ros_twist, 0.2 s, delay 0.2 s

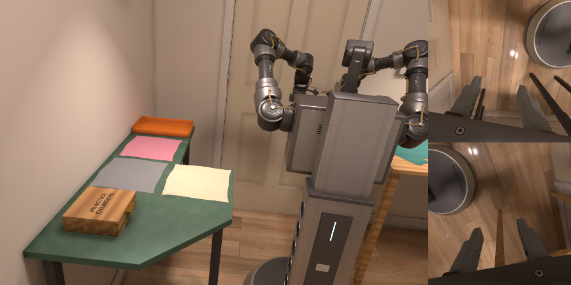R 471 -111 171, 0 0 -100, 100 -3 0, 49. L 478 119 170, 0 0 -100, -100 4 0, 51. Base. Camera -1082 313 642, 91 13 -40, 17 -98 7

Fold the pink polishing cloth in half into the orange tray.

right_twist: {linear: {x: 0.000, y: 0.000, z: 0.000}, angular: {x: 0.00, y: 0.00, z: 0.00}}
right_gripper: {position: 0.049}
left_twist: {linear: {x: 0.001, y: -0.002, z: -0.002}, angular: {x: 0.00, y: 0.00, z: 0.00}}
left_gripper: {position: 0.051}
cmd_vel: {linear: {x: -0.002, y: 0.000}, angular: {z: -0.01}}
